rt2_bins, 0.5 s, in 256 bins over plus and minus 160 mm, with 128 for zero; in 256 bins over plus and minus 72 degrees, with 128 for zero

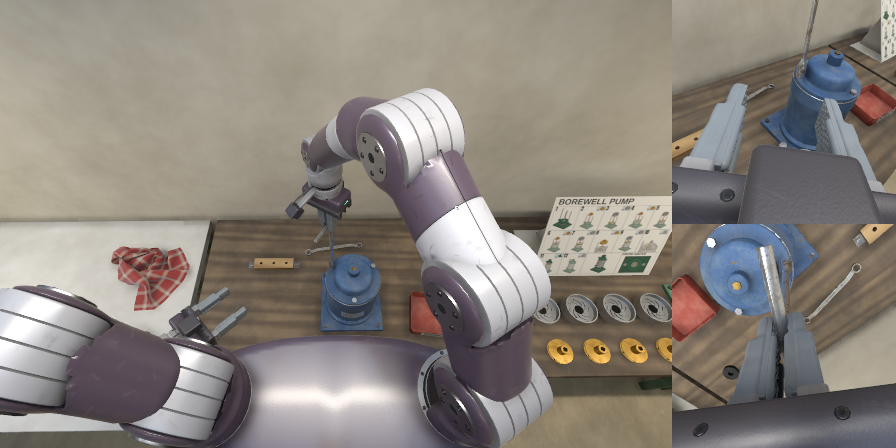R 433 11 421, -4 -4 -100, 55 83 -5, 9. L 267 234 345, 70 -69 -17, -70 -71 -1, 56. Base. Camera 12 2 1062, 55 -1 -84, -1 -100 0

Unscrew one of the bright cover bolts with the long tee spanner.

0 121 122 128 131 124 185 255 128 128 128 128 128 128 103 128 128 128
